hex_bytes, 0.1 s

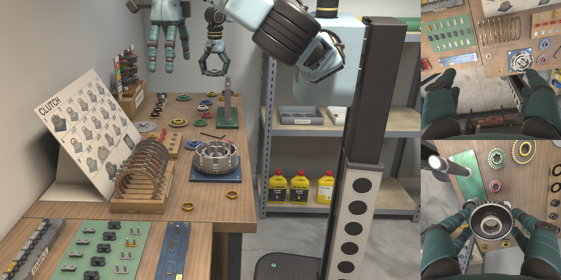R 15 370 1487, -1 100 0, -96 -1 27, 66, tips 19 -40 131, 19 42 131, -19 44 131, -19 -42 131. L -90 175 806, 0 100 0, 22 0 98, 112, tips 19 66 131, 19 -66 131, -19 -66 131, -19 66 131. Base. Camera 561, 0 42 91, 100 0 0

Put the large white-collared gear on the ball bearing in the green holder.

7EF78382C80080080089A80080E7F98007ED7FA8007F37F380080E7F3800800800800800800000800800800800800800800800800800800800800800800
